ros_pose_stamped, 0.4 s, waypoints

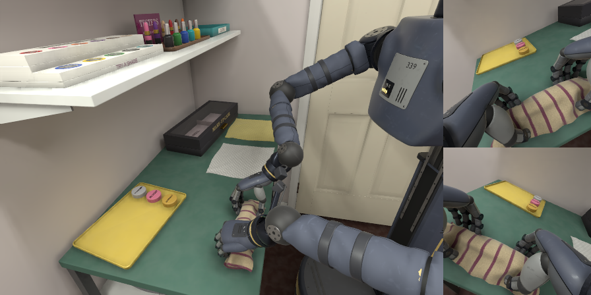R 507 89 481, 10 28 -96, 97 -23 3, 47, tips 15 12 124, 21 73 125, 4 74 125, -13 74 122, -28 71 109. L 534 202 481, -3 -30 -95, -97 24 -4, 48, tips 16 -10 124, 21 -73 125, 4 -75 125, -13 -69 122, -28 -71 109. Base. Camera 524 623 1021, 8 -86 -50, -100 -6 -6
right_pose: {position: {x: 0.5069, y: 0.0891, z: 0.4808}, orientation: {x: -0.774, y: -0.616, z: -0.127, w: 0.079}}
right_gripper: {position: 0.0466}
right_thumb: {thumb_x: 0.0151, thumb_y: 0.0121, thumb_z: 0.1240}
right_index: {index_x: 0.0206, index_y: 0.0730, index_z: 0.1253}
right_middle: {middle_x: 0.0043, middle_y: 0.0744, middle_z: 0.1254}
right_ring: {ring_x: -0.0128, ring_y: 0.0744, ring_z: 0.1219}
right_little: {little_x: -0.0276, little_y: 0.0711, little_z: 0.1094}
left_pose: {position: {x: 0.5337, y: 0.2020, z: 0.4806}, orientation: {x: 0.609, y: -0.779, z: 0.108, w: 0.105}}
left_gripper: {position: 0.0483}
left_thumb: {thumb_x: 0.0156, thumb_y: -0.0104, thumb_z: 0.1244}
left_index: {index_x: 0.0208, index_y: -0.0727, index_z: 0.1252}
left_middle: {middle_x: 0.0038, middle_y: -0.0747, middle_z: 0.1252}
left_ring: {ring_x: -0.0125, ring_y: -0.0694, ring_z: 0.1219}
left_little: {little_x: -0.0279, little_y: -0.0713, little_z: 0.1091}
base: {forward: 0.0000, left: 0.0000, turn_left: 0.000}

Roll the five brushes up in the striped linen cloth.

right_pose: {position: {x: 0.5133, y: 0.0875, z: 0.4787}, orientation: {x: -0.774, y: -0.615, z: -0.127, w: 0.079}}
right_gripper: {position: 0.0309}
right_thumb: {thumb_x: 0.0149, thumb_y: 0.0227, thumb_z: 0.1233}
right_index: {index_x: 0.0204, index_y: 0.0705, index_z: 0.1249}
right_middle: {middle_x: 0.0043, middle_y: 0.0726, middle_z: 0.1250}
right_ring: {ring_x: -0.0127, ring_y: 0.0737, ring_z: 0.1216}
right_little: {little_x: -0.0276, little_y: 0.0713, little_z: 0.1094}
left_pose: {position: {x: 0.5393, y: 0.2012, z: 0.4785}, orientation: {x: 0.609, y: -0.779, z: 0.108, w: 0.104}}
left_gripper: {position: 0.0334}
left_thumb: {thumb_x: 0.0154, thumb_y: -0.0211, thumb_z: 0.1238}
left_index: {index_x: 0.0207, index_y: -0.0700, index_z: 0.1249}
left_middle: {middle_x: 0.0038, middle_y: -0.0724, middle_z: 0.1247}
left_ring: {ring_x: -0.0125, ring_y: -0.0685, ring_z: 0.1219}
left_little: {little_x: -0.0279, little_y: -0.0704, little_z: 0.1091}
base: {forward: 0.0001, left: 0.0000, turn_left: 0.000}
